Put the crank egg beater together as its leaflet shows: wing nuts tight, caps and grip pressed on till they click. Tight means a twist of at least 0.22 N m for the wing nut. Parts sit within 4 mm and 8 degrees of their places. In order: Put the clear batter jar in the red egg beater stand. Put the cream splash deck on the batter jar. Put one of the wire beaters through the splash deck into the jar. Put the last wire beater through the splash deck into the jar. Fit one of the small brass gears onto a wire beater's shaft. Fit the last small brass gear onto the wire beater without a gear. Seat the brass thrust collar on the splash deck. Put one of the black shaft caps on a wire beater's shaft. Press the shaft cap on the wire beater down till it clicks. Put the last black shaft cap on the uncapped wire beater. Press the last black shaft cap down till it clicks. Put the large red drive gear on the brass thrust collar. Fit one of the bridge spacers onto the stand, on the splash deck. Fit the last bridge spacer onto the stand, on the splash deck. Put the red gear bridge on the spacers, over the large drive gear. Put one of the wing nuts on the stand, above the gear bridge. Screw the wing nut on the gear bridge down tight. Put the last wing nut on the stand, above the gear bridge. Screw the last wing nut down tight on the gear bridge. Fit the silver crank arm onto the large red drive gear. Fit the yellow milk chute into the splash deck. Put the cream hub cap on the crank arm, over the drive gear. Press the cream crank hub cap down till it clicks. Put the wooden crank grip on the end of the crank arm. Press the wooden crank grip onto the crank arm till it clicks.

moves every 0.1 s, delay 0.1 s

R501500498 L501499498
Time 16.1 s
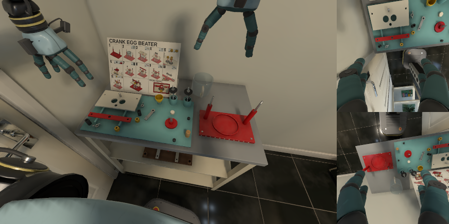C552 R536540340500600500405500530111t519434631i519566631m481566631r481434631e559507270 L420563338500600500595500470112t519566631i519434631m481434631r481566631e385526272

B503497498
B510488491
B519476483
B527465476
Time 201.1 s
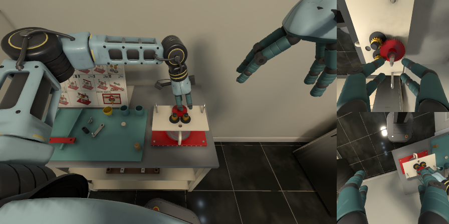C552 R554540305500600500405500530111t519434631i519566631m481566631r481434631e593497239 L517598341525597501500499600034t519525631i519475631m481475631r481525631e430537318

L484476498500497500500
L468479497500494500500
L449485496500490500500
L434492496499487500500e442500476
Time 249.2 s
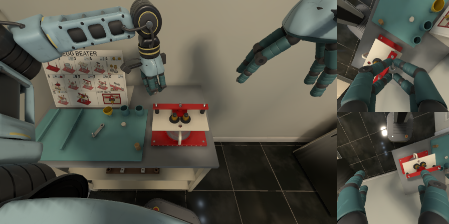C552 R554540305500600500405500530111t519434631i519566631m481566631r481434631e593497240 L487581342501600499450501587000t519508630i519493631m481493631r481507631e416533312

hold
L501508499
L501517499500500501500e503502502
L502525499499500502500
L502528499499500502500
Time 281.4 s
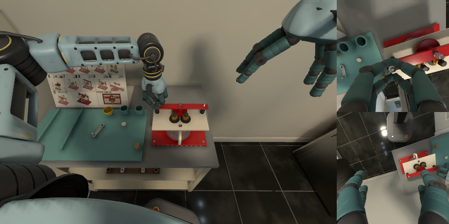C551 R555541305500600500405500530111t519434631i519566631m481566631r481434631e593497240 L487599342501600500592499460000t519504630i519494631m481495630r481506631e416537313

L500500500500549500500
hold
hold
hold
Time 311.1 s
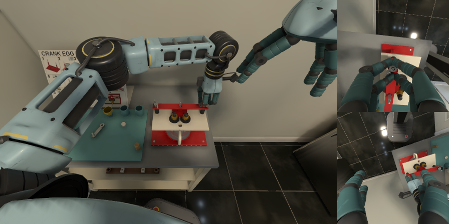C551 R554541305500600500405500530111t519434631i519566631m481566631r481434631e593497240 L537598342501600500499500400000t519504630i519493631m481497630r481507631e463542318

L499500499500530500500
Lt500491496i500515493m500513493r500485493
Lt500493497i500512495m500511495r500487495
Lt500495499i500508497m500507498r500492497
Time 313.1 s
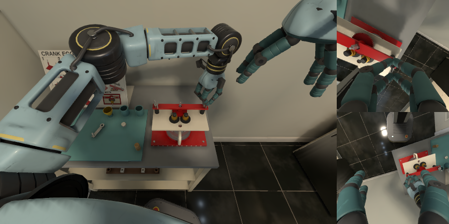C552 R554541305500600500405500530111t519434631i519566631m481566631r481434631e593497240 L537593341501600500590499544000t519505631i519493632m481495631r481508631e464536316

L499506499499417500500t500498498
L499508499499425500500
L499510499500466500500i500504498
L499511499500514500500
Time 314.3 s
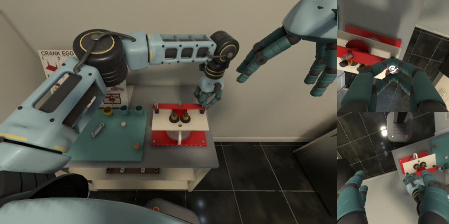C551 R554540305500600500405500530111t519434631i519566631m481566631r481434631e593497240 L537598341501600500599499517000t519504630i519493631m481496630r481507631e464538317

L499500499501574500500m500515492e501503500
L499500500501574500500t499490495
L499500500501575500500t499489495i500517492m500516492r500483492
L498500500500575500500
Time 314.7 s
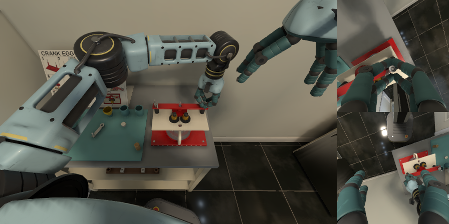C551 R554540305500600500405500530111t519434631i519566631m481566631r481434631e593497240 L537598341501600500581499442000t519504630i519493631m481496630r481507631e464539317

L498500500500574500500
L499500500500574500500t500490495
L499500499501574499500
L499499499501567499500
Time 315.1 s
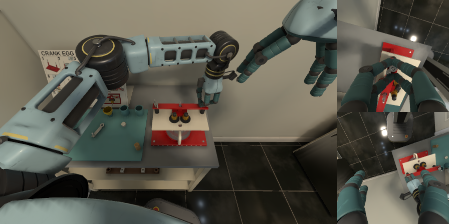C551 R554540305500600500405500530111t519434631i519566631m481566631r481434631e593497240 L537598341500600500514500401000t518504630i519493631m481497630r481508631e464541317

L499496499500527499500
L499491499500482500500
L499488499499445500500t500491496i500515493m500513493r500485493
L499487499499427500500t500490496i500517492m500515492r500483492e503489498
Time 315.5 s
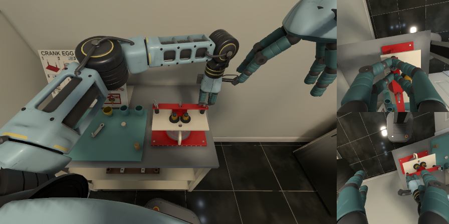C552 R554540305500600500405500530111t519434631i519566631m481566631r481434631e593497239 L537596341501600500490500400000t519504630i519493631m481497631r481507631e463541317

L499489499499420500500t500490495i500518491r500483491e502490498
L499492499499418500500m500516492e502491498
L499495499499417500500e502492498
L499498499499417500500
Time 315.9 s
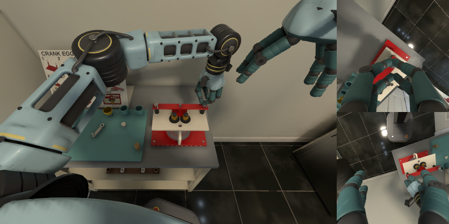C551 R554541305500600500405500530111t519434631i519566631m481566631r481434631e593497240 L537594341501600500568499427000t519504631i519493631m481496631r481507631e463538317

L499499499499417500500t500493497i500513494m500512494r500487494
L499499499499417501500t500498499i500505498m500504498r500495498
L499499499499417501500t500499499m500503498
L499500499499417501500i500505498r500496498
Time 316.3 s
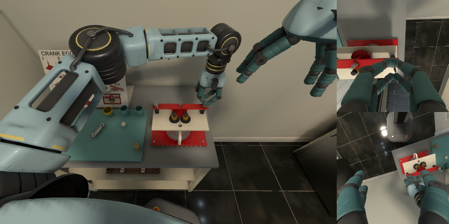C552 R554540305500600500405500530111t519434631i519566631m481566631r481434631e593497240 L537593341501600499600499507000t519505631i519493632m481496631r481508631e463536316

L499501499500417500500
L499503499500417500500
L499506499500417500500i500504498m500504498e503495498
L499509499499425500500e504496498
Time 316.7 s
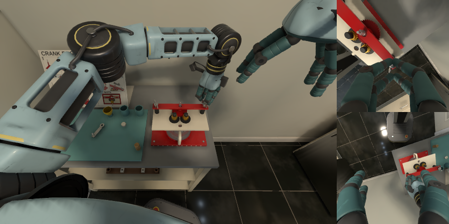C552 R554540305500600500405500530111t519434631i519566631m481566631r481434631e593497240 L537594341501600500557499582000t519505631i519493631m481495631r481508631e464534316

L499510499499466500500t500498499
L499510499500513500500
L499508499500549500500i500504498
L499505499501566500500
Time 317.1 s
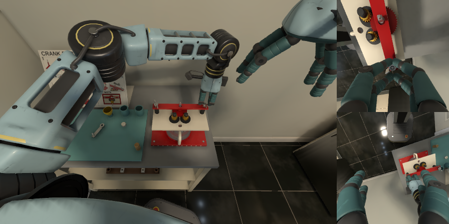C551 R554541305500600500405500530111t519434631i519566631m481566631r481434631e593497240 L537597341501600500522500598000t519505631i519493631m481495631r481508631e464534316

L499503499501571500500t500494497i500510495m500509495r500490495
L499502499501573500500t500490495i500516492m500515492r500484492
L499501499501573500500i500517491m500515492r500483491
L499500499501573500500i500516492
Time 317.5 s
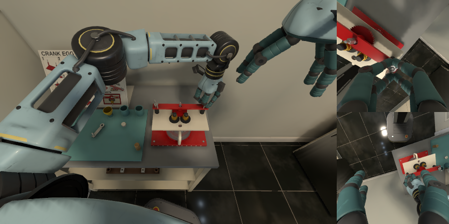C551 R554541305500600500405500530111t519434631i519566631m481566631r481434631e593497240 L537598341501600500586499551000t519504630i519493631m481496630r481507631e464537316

L498500499501573500500t500490496
L498500499501574500500i500516492
L498500499500573500500m500515493r500483492
L498500500500573499500t500490495i500517492
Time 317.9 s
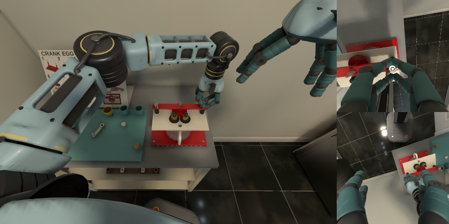C551 R554541305500600500405500530111t519434631i519566631m481566631r481434631e593497240 L537598341501600500599499484000t519504630i519493631m481497630r481507631e464539317

L499500500500573499500
L499500500501573499500m500515492e499502500
L499501500501573500500m500515492
L499501500501573500500
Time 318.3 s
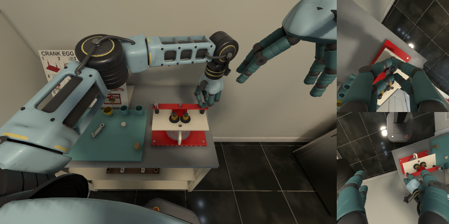C551 R554541305500600500405500530111t519434631i519566631m481566631r481434631e593497240 L537598341501600500559499419000t519504630i519493631m481497630r481508631e463540317

L499500500501573500500
L499500499500569500500
L499500499500551500500
L499500499500530500500
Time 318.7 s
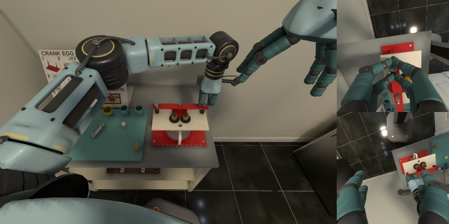C551 R554540305500600500405500530111t519434631i519566631m481566631r481434631e593497240 L537598341501600500477500403000t519504630i519493631m481497630r481508631e463541318

hold
hold
Lt500493497i500513494m500510495r500487494
Lt500496498i500509496m500506497r500491496
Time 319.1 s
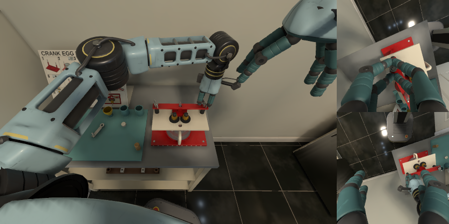C551 R554540305500600500405500530111t519434631i519566631m481566631r481434631e593497240 L537598341501600500460500408000t519504630i519493631m481497630r481508631e463541318

L499499499500496500500
L499496499500475500500
L499491499500451500500t500495498i500510496m500508496r500490496
L499488499500432500500
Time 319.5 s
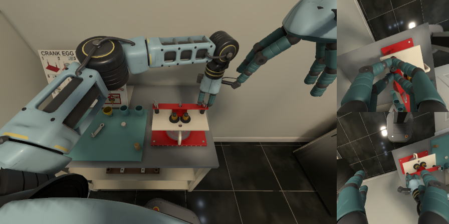C552 R554540305500600500405500530111t519434631i519566631m481566631r481434631e593497239 L537598341501600500471500404000t519504630i519493631m481496631r481508631e463541317

L499487499499423500500t500493497i500511495m500510495r500488495
L499490499499419500500t500492497i500513494m500512495r500487494
L499492499499418500500t500491496i500514493m500513493r500485493e501489497
L499495499500417500500t500490495i500516492m500515492r500484492e501491498
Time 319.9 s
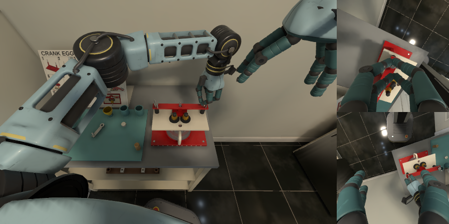C551 R554540305500600500405500530111t519434631i519566631m481566631r481434631e593497240 L537594341501600499550499413000t519504631i519493631m481496631r481507631e464539317

L499498499500417500500t499489495i500518491m500516491r500483491e501492498
L499499499500417500500t500495498i500509496m500507496r500491496
L499499499499417500500t500498499i500505498m500504498r500495498
L499499499499417500500m500503498
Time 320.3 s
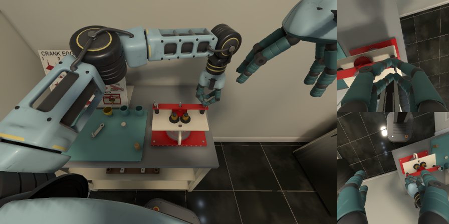C552 R554541305500600500405500530111t519434631i519566631m481566631r481434631e593497240 L537594341501600500599499485000t519504631i519493631m481496631r481507631e464536316

L499500499499416500500t500498499
L499501499499416500500r500495498
L499502499499417500500i500505498
L499506499499417500500t500498499r500496498e504495498
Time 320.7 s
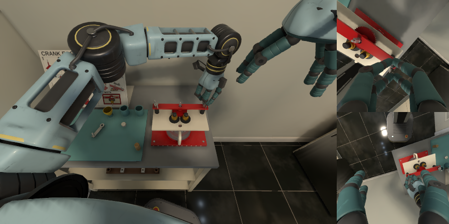C552 R554541305500600500405500530111t519434631i519566631m481566631r481434631e593497239 L537594341501600500573499568000t519505631i519492631m481495631r481508631e464535316

L499509499499425501500e504496497
L499511499500466501500m500504498
L499511499500513500500
L499508499501550500500i500504498
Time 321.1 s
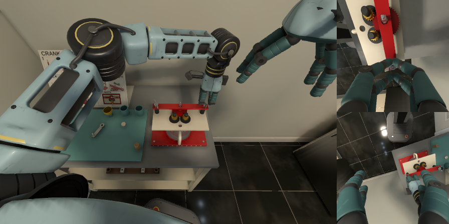C551 R554540305500600500405500530111t519434631i519566631m481566631r481434631e593497240 L537597341501600500518500598000t519505631i519492631m481495631r481508631e464533316

L499504499501566499500
L499501499501571500500
L499501499501572500500t500496498i500507496m500506497r500493497
L499501499501573500500t500492496i500514493m500512494r500487493
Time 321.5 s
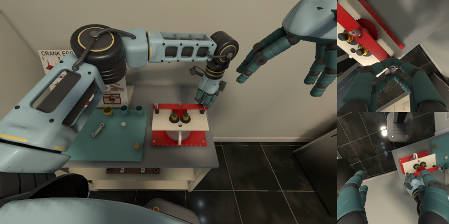C551 R554540305500600500405500530111t519434631i519566631m481566631r481434631e593497240 L537598341501600500568499573000t519505631i519492631m481495630r481508631e464536316

L499501499501573500500t500490495i500517491m500515492r500483491
L498500499500573500500m500515492
L498500499501573500500r500484492
L498500500500573499500m500515493
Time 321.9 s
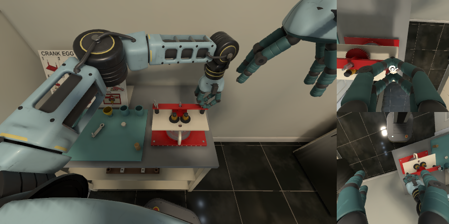C551 R554540305500600500405500530111t519434631i519566631m481566631r481434631e593497240 L537598341500600500600499494000t519504630i519493631m481496630r481507630e464538317

L499500500501573499500t499490496
L499500500501573499500i500517492m500516493r500483492e500504501
L499500500501573500500
L499501500501573500500t500490495
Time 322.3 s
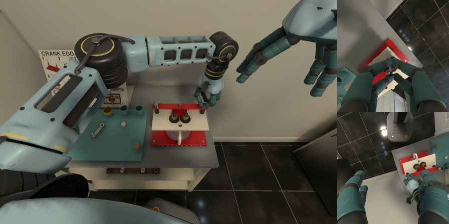C551 R554541305500600500405500530111t519434631i519566631m481566631r481434631e593497240 L537598341501600500566499425000t519504630i519493631m481497630r481508631e464540317

L499501499500573500500
L499501499500573500500
L499500499500565500500
L499496499500526500500
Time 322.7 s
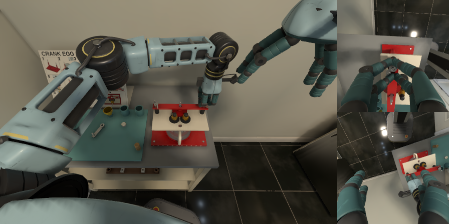C551 R554541305500600500405500530111t519434631i519566631m481566631r481434631e593497240 L537598341501600500504500400000t519503630i519493631m481497631r481508631e463541318

L499491499500481500500
L499488499500445500500t500491496i500515493m500513493r500484493
L499487499500427500500t500492497i500514494m500511494r500486494e501488497
L499489499499421500500t500491496i500515493m500513493r500484493
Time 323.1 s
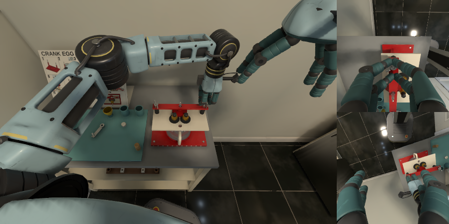C552 R554541305500600500405500530111t519434631i519566631m481566631r481434631e593497239 L537596341501600500509500400000t519504630i519493631m481497631r481508631e463541317

L499492499499418500500t500490495i500517492m500515492r500483492
L499495499499417500500r500483491
L499497499500417500500
L499499499500417500500i500518491r500482491
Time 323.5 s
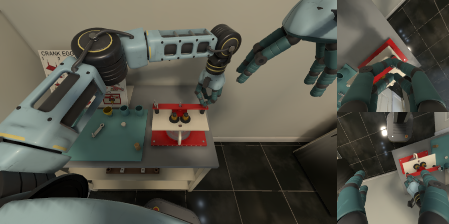C552 R554540305500600500405500530111t519434631i519566631m481566631r481434631e593497240 L537594341501600499583499444000t519503631i519493631m481497631r481508631e464537317

L499499499500417500500t500496498i500509496m500507496r500491496
L499499499499417500500t500498499i500505498m500503498r500495498
L499500499499417500500t500498499e503492497
L499501499499417500500t500498499
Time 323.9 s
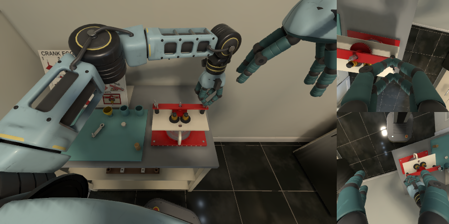C552 R554540305500600500405500530111t519434631i519566631m481566631r481434631e593497240 L537594341501600500596499529000t519505631i519492632m481495631r481508631e464536316

L499503499499417500500m500504498
L499505499499416500500r500496498
L499508499499424500500
L499511499500466501500i500505498
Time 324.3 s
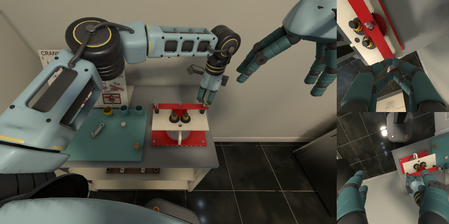C552 R554540305500600500405500530111t519434631i519566631m481566631r481434631e593497240 L537595341501600500537500593000t519505631i519492632m481495631r481508631e464533316

L499511499500514500500
L499509499501550500500t500498499
L499505499501566500500i500504498
L499502499501571500500t500496498i500507496m500506497r500493496
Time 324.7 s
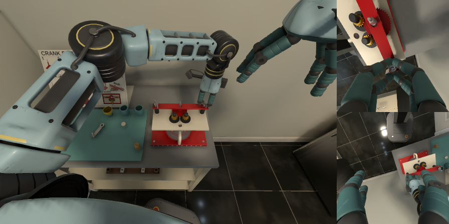C551 R554540305500600500405500530111t519434631i519566631m481566631r481434631e593497240 L537598341501600500545500589000t519505631i519492632m481495631r481508631e464534316

L499501499501573500500t500492496i500513493m500512494r500486493
L499501499501573500500t500490495i500517491m500515492r500483491
L499501499501573500500
L499500499501573500500m500515492
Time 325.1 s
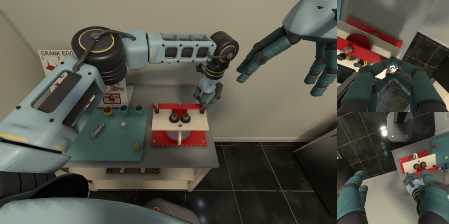C551 R554540305500600500405500530111t519434631i519566631m481566631r481434631e593497240 L537598341501600500595499532000t519504630i519493631m481496630r481507631e464537317

L498500499500573500500t499490495e501505501
L498500500500573500500r500483492
L498500500500573499500i500517492m500515492
L499500500501573499500
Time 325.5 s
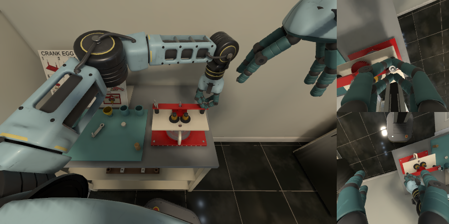C551 R554540305500600500405500530111t519434631i519566631m481566631r481434631e593497240 L537598341500600500590499456000t519504630i519493631m481497630r481507631e464539317

L499500500501573499500
L499500499501573499500
L499500500501573500500
L499500500501573500500
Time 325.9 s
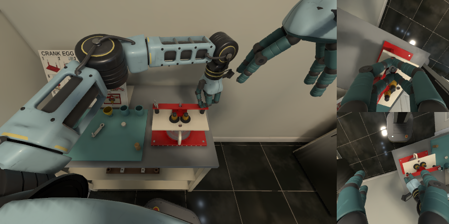C551 R554540305500600500405500530111t519434631i519566631m481566631r481434631e593497240 L537598341501600500532500405000t518504630i519493631m481497630r481508631e463540317

L499500499500569500500
L499500499500551500500
L499500499500530500500
hold
